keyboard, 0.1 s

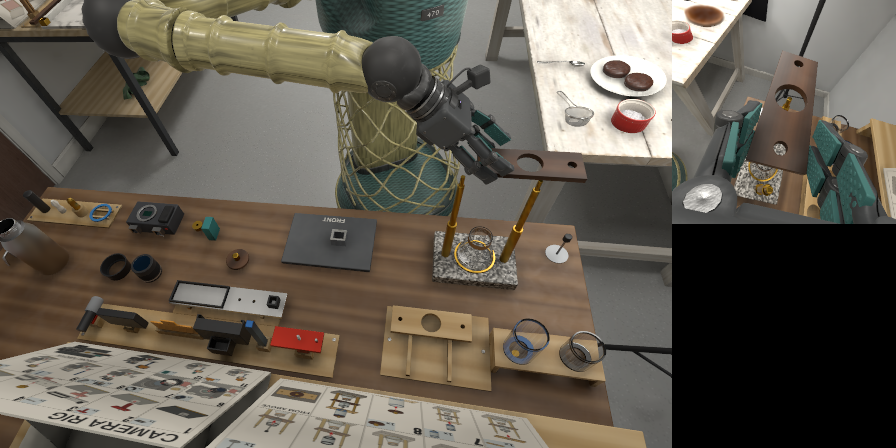R 207 499 471, 72 68 -13, -17 -1 -99, 57. Camera 846, -9 81 57, 99 11 0

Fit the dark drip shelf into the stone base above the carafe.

> a8 f1 w1 x10
